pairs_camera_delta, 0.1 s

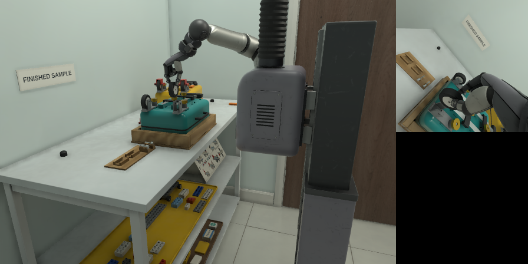R -88 -175 1033, 1 95 31, -93 -10 36, 4, tips 13 27 104, 14 50 106, 5 38 53, -8 36 48. Base. Camera 1153, -1 -95 -31

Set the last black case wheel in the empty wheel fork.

position x=+13 y=+6 z=+14 rotation rx=+0.0 ry=+0.3 rz=-0.3 grip=-4 thumb thumb_x=+2 thumb_y=+16 thumb_z=-6 index index_x=+2 index_y=-17 index_z=-7 middle middle_x=+0 middle_y=-1 middle_z=+1 ring ring_x=+0 ring_y=+0 ring_z=+0 | base forward=+0 left=+0 turn_left=+0.0
